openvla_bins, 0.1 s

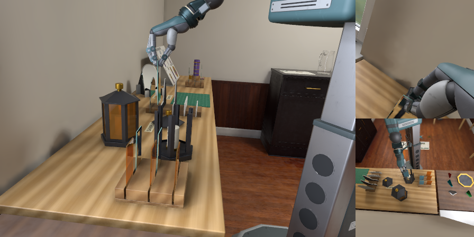R -55 -164 710, -18 97 16, -98 -19 7, 0, tips 15 41 123, 21 51 125, 5 52 125. Base. Camera 1123, 5 -94 -33

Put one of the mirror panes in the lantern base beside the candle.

128 131 129 129 126 128 2 128 128 128 128 128 128 128 128 128 128 128 128
